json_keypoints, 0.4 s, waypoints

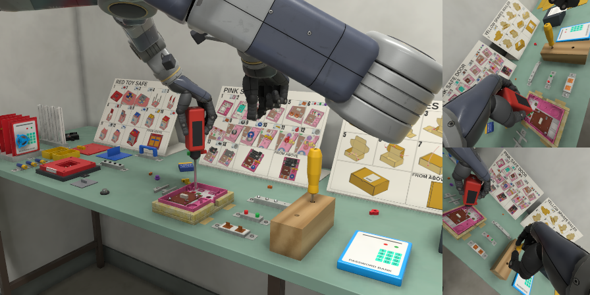R 467 -152 269, 0 0 -100, 98 20 0, 4, tips 18 33 106, 18 61 108, 6 44 74, -10 40 66, -21 39 59. L 542 66 212, -3 1 -100, -82 58 3, 36, tips 15 -20 124, 20 -71 125, 4 -71 125, -12 -71 121, -28 -68 110. Base. Camera -206 -532 428, 79 55 -27, 57 -82 -1
{"right": {"points": [467.5, -152.1, 389.4, 455.5, -154.2, 269.4, 479.4, -149.2, 269.4], "thumb": [17.9, 32.9, 106.3], "index": [17.9, 61.0, 108.2], "middle": [6.5, 43.6, 74.2], "ring": [-9.9, 40.1, 66.0], "little": [-21.5, 38.8, 59.3]}, "left": {"points": [545.3, 65.5, 332.0, 519.0, 82.2, 212.8, 564.4, 50.1, 211.2], "thumb": [15.2, -20.4, 124.4], "index": [20.4, -71.0, 125.5], "middle": [4.2, -71.0, 125.4], "ring": [-12.3, -70.5, 120.6], "little": [-27.6, -68.2, 109.5]}, "base": [0.0, 0.0, 0.000]}

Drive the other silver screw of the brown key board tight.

{"right": {"points": [467.7, -152.3, 389.4, 455.5, -154.3, 269.4, 479.5, -149.3, 269.4], "thumb": [18.0, 32.2, 106.3], "index": [17.6, 60.9, 108.2], "middle": [6.4, 43.8, 73.7], "ring": [-10.0, 40.7, 65.5], "little": [-21.2, 38.9, 59.3]}, "left": {"points": [546.9, 67.6, 326.5, 525.3, 77.0, 207.1, 558.3, 53.7, 206.2], "thumb": [19.2, -64.0, 106.4], "index": [20.1, -48.2, 118.3], "middle": [4.7, -59.4, 122.0], "ring": [-12.1, -63.6, 118.5], "little": [-27.5, -68.0, 109.5]}, "base": [0.1, 0.0, 0.000]}
